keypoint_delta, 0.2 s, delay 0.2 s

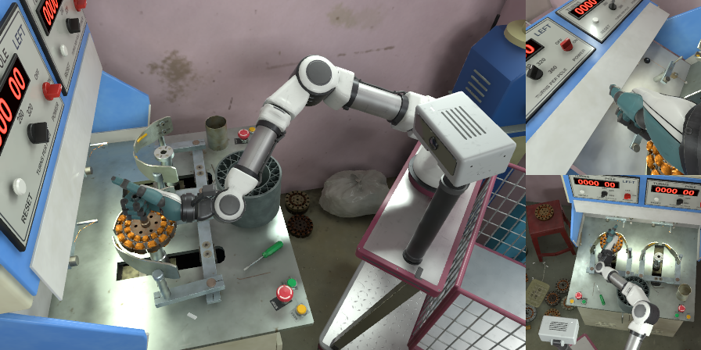R -297 611 451, -69 -11 -72, -71 -10 70, 0, tips 57 99 78, 23 44 56, 5 44 51, -13 42 48. Camera 877, 0 73 68, 100 0 0

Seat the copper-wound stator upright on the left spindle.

R499505500500504499500504499t499500500i500502500m500504501r500502498
